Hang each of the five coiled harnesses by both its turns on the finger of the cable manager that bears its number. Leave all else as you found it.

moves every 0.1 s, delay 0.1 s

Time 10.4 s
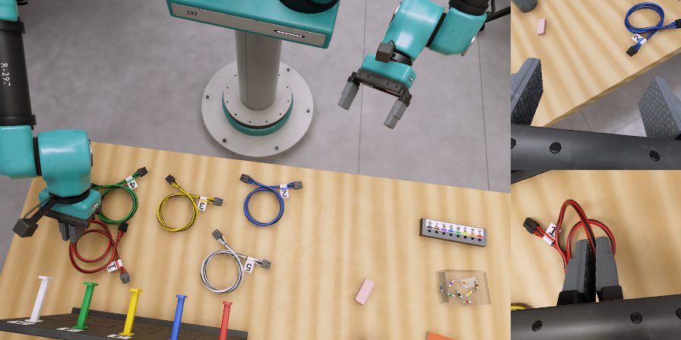C571 R411691281479579442404493526006 L557671336458544421429538559094

R513464500493492514500
R518468497493491513500
R526472495493490513500
R530475493493490512500
R538479491493489511500
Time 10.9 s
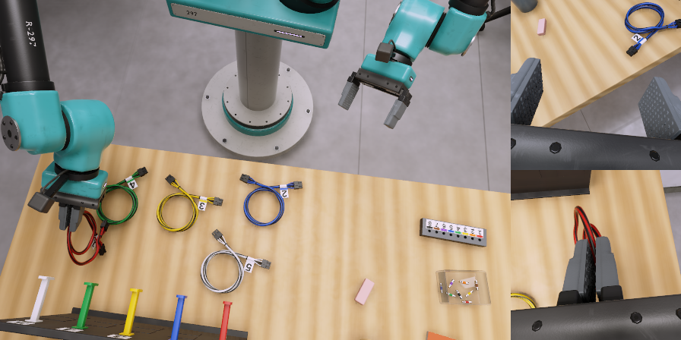C571 R419673282471564429405472514006 L557671336458544421429538559094

R542483489492488510500
R544486488492488510500
R546486488493488509500
R547486488493488509500
R547486487492487509500
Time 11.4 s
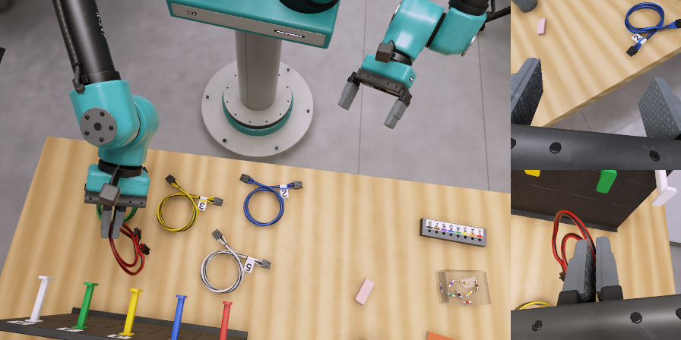C571 R442663276478548415411455498006 L557671336458544421429538559094

R549487487492486508500
R548487488492487507500
R548486488491487507500
R549486488491486507500
R547487488492487507500
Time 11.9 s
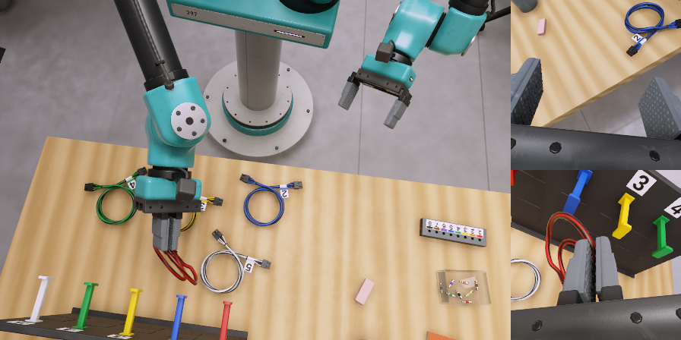C571 R468656269494532406421440485006 L557671336458544421429538559094

R542488490492489505500
R532491492494492504500
R522493495496494503500
R510497497
R503499499499499500500
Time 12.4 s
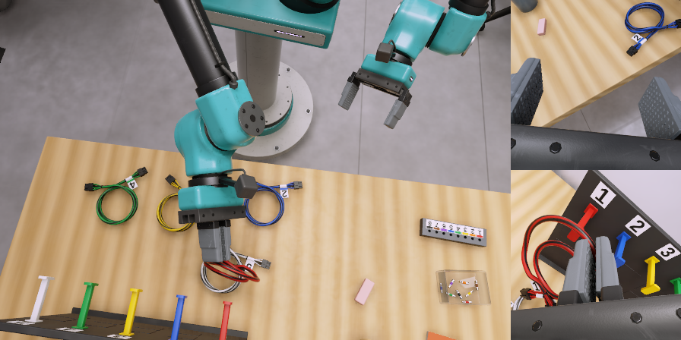C571 R488650264510521403431431478006 L557671336458544421429538559094

R500500500
hold
hold
hold
hold
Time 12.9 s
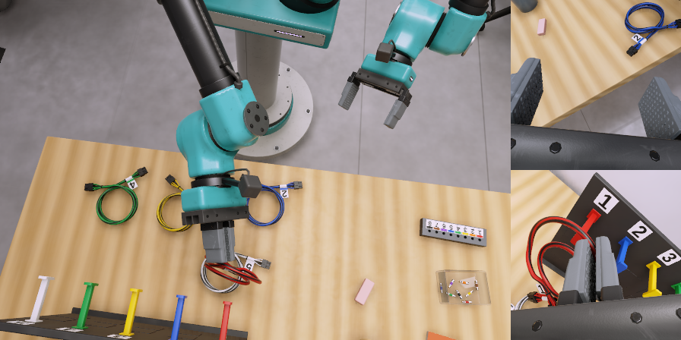C571 R489650263511520403431431478006 L557671336458544421429538559094

hold
hold
hold
R500502490
R500504480
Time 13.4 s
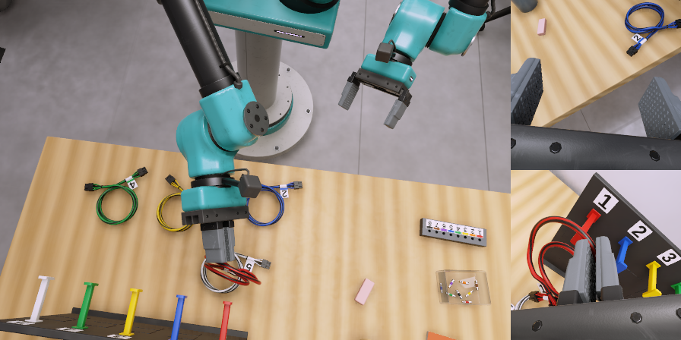C571 R489650263511520403431431478006 L557671336458544421429538559094

R499505474
R498503472
R496503472
R495503475
R492507484
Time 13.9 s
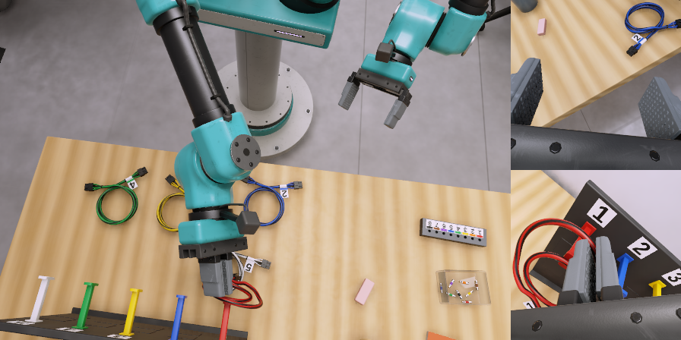C571 R488652250510520403431431478006 L557671336458544421429538559094

R489511493
R489512500
R491511504
R493511506
R496511507
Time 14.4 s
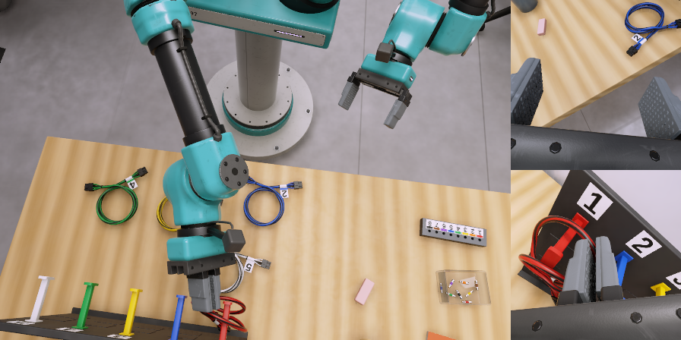C571 R483657246511520403431431478006 L557671336458544421429538559094

R501510507
R504508506500500500515
R503505503
R501503501
hold
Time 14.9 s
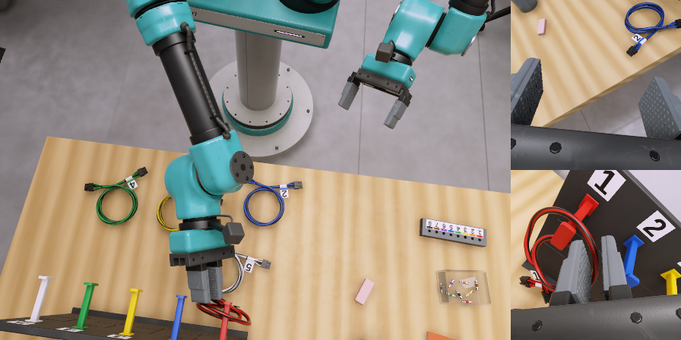C571 R483662249511520403431431478019 L557671336458544421429538559094

hold
hold
hold
hold
hold
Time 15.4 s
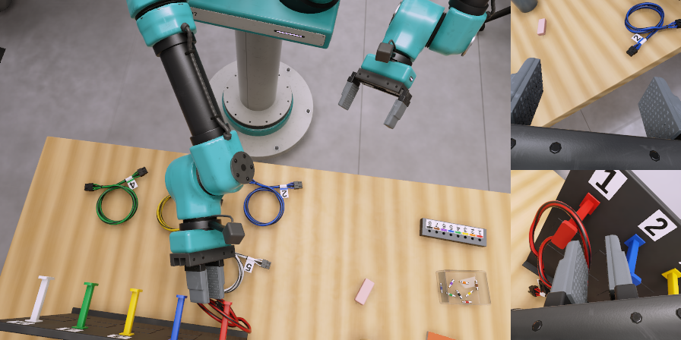C571 R483662249511520403431431478021 L557671336458544421429538559094

hold
hold
hold
hold
hold
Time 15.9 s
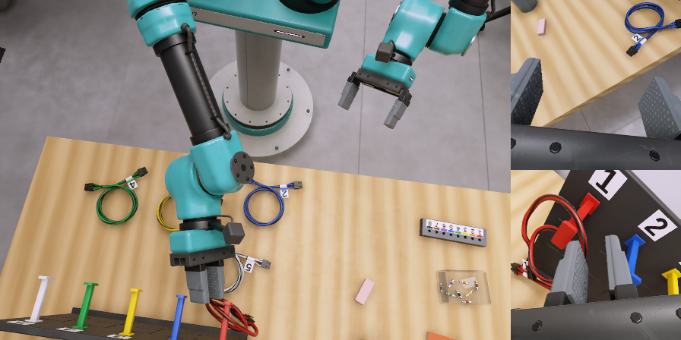C571 R483662249511520403431431478021 L557671336458544421429538559094

hold
hold
hold
hold
hold
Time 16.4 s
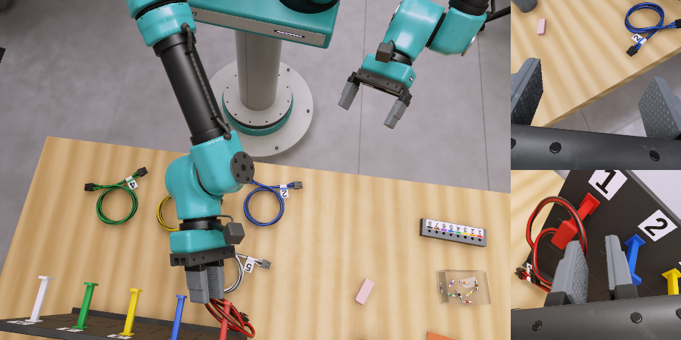C571 R483662249511520403431431478021 L557671336458544421429538559094

hold
R500501511
R499502522
R498503527500501498500
R498506527500502495500
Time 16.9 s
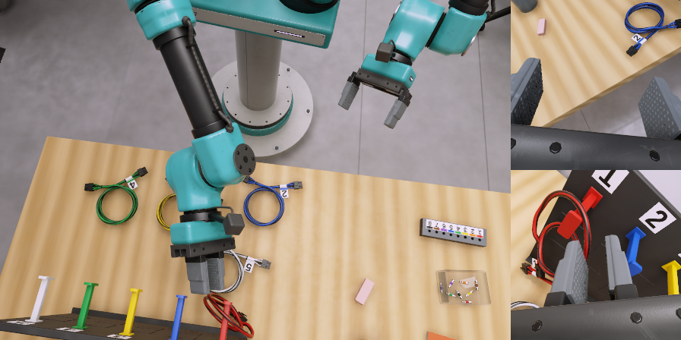C571 R483662254511520403431431478021 L557671336458544421429538559094

R498508520501503490500
R498512510501504487517
R497513503500504486500
R498513500500504485500
R498512499501504485500
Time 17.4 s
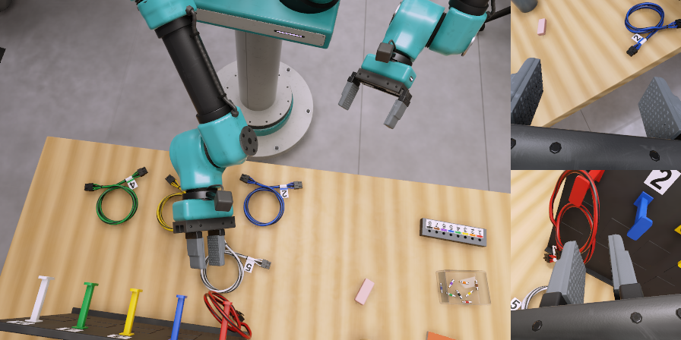C571 R482667263509519402418446482030 L557671336458544421429538559094

R499511499501504486500
R498508499500503490500
R499506499500502493500
hold
hold
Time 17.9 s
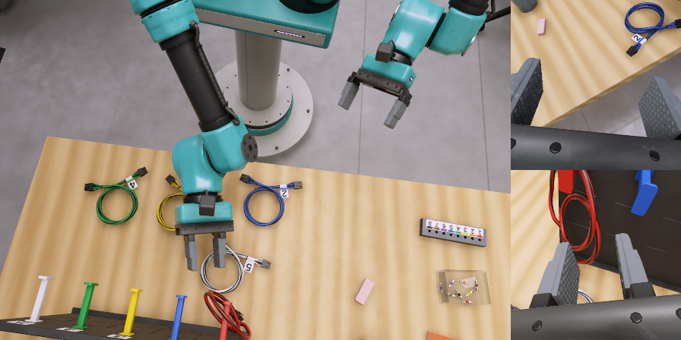C571 R481673262507518402407466487038 L557671336458544421429538559094

hold
R501501498500504499508
R502502497500508498500
R504503495500511497500
R503503494500514495500
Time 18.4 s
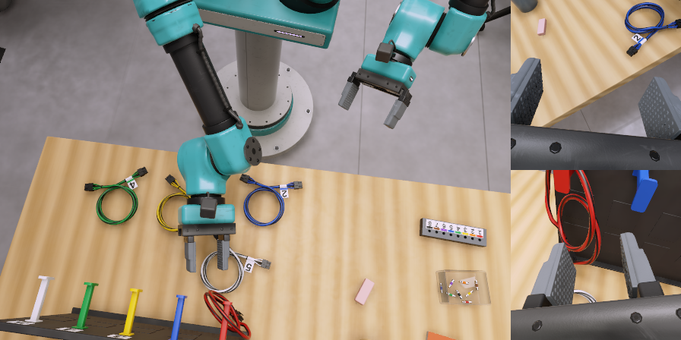C571 R482673262502517402406468493046 L557671336458544421429538559094

R504503494501515495500
R504504495503515495500
R504504494503515494500
R504504494503514493500
R503505493504514493500
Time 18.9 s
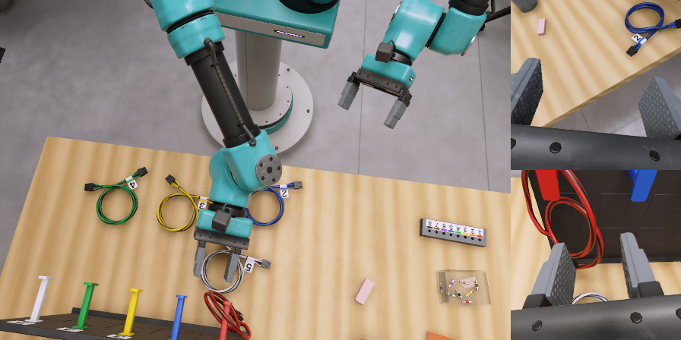C571 R484675259476521405405477519046 L557671336458544421429538559094

R502505492505513492500
R500506489504510493500
R498506486503507495500
R495508483502504497500
R492506482500502498500
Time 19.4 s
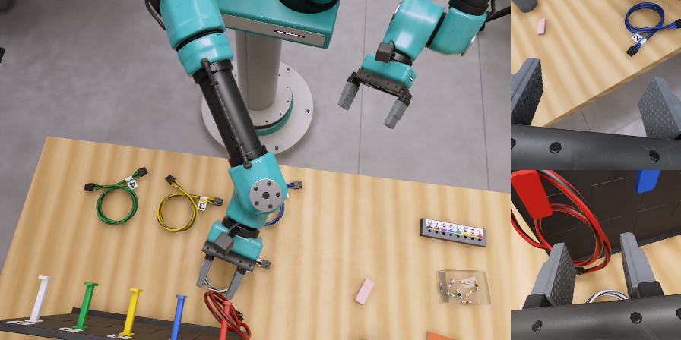C571 R484678253460532414408487538046 L557671336458544421429538559094

R492506482499501498500
R493505484498500499476
R494499489497499502500
R497492494496499505500
R499489498495499506500
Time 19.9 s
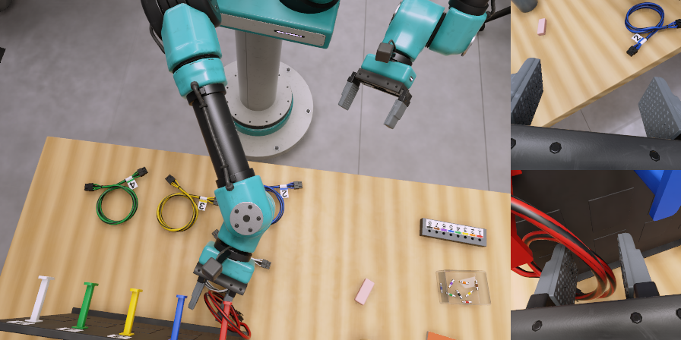C571 R480681245459531414409489540037 L557671336458544421429538559094

R499489500495498506500
R499489501496498506500
R500491501497498505500
R500494500498499503500
hold
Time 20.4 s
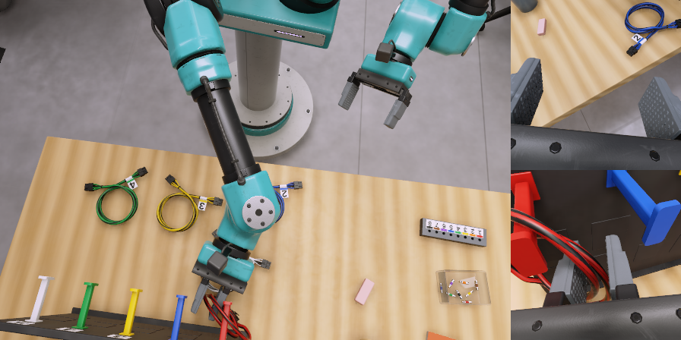C571 R480675244459520411409482538022 L557671336458544421429538559094

hold
R500500500500500500490
R500500500500500500490
R500500500500500500491
R500500500500500500494
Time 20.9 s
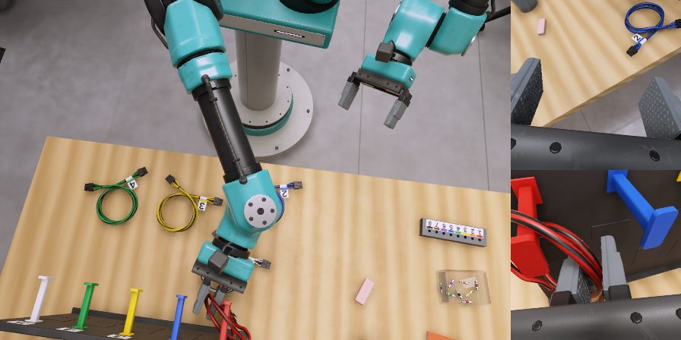C571 R480674244459519411409481538012 L557671336458544421429538559094

R500500500500500500495
hold
hold
hold
hold
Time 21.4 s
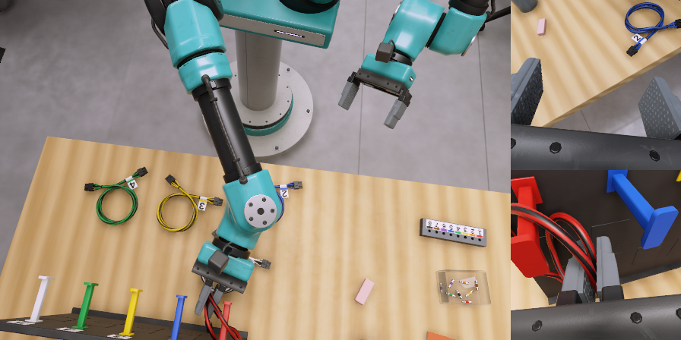C571 R480674244459519411409481538007 L557671336458544421429538559094

hold
hold
hold
hold
hold
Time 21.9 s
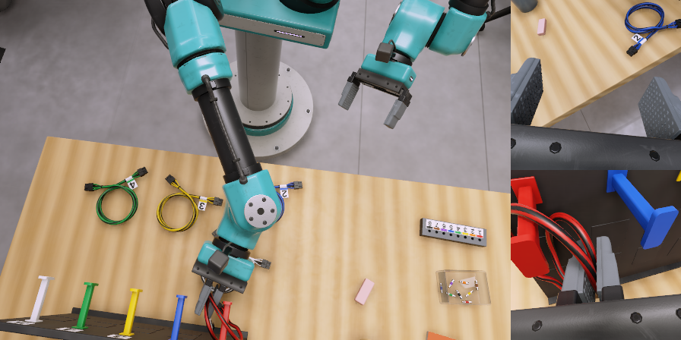C571 R480674244459519411409481538007 L557671336458544421429538559094

hold
hold
R500492501
R499485503
R499482508
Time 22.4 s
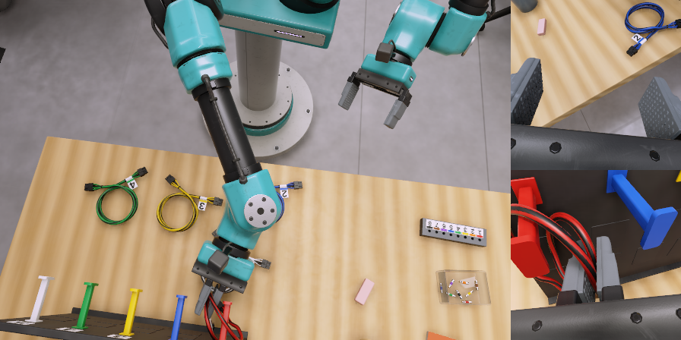C571 R480673244459519411409481538007 L557671336458544421429538559094

R500485514
R501488520
R501493524
R499495526
R498496527501499500500
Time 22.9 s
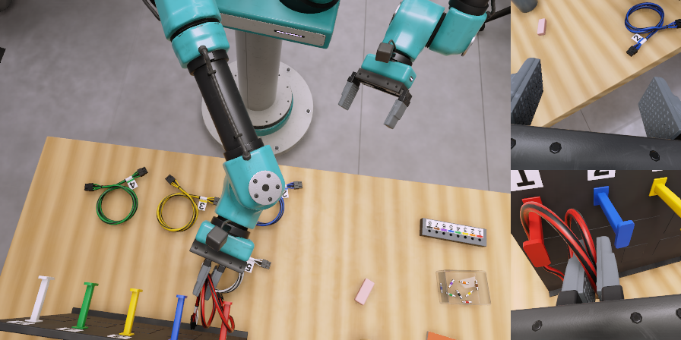C571 R480666253459519411409481537006 L557671336458544421429538559094

R499497524500497500500
R500497519499494501500
R502498511498489501500
R503498504498486501500
R504499500499484502500
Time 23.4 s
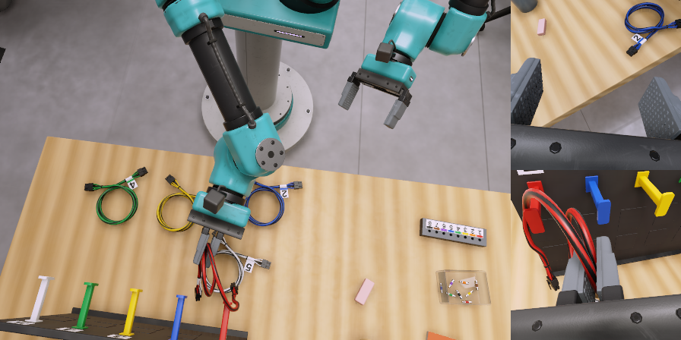C571 R480664264468517407406481528006 L557671336458544421429538559094

R505498499499483502500
R505499499500482501500
R505499499501482501500
R504500499502484502500
R505500499502486502500
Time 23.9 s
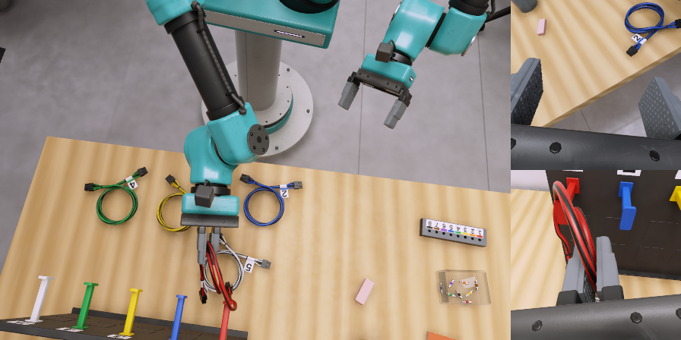C571 R482663264499516401402478498006 L557671336458544421429538559094

R503499499502489501500
R502500499502493501500
hold
R500500500500498500500
hold
